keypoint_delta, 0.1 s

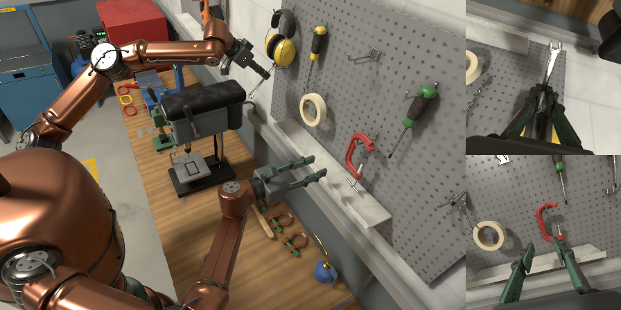R 235 626 572, 91 0 42, 42 0 -91, 46. L 115 555 1002, 65 69 30, -42 0 91, 12. Camera 2211, -1 71 71, 100 1 0

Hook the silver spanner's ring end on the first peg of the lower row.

R500500500 L503508501508497491498497513
